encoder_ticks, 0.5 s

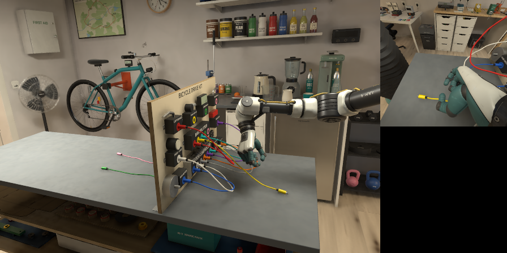R joints 13 63 73 101 -100 -44, 327 -496 112, -44 27 -86, 69 72 -13, 12, tips 17 28 106, 18 66 108, 6 43 74, -10 40 66, -21 39 60. Torso joints 413. Base. Camera 688 410 560, -10 -95 -29, -99 12 -5
2196,2770,2881,3200,911,1549,12,17,28,106,18,66,108,6,43,74,-10,40,66,-21,39,60,413,0,0,2048

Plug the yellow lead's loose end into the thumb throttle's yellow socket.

2229,2690,2806,3142,822,1341,12,17,28,107,17,66,108,6,44,74,-10,40,66,-21,39,60,413,0,0,2048
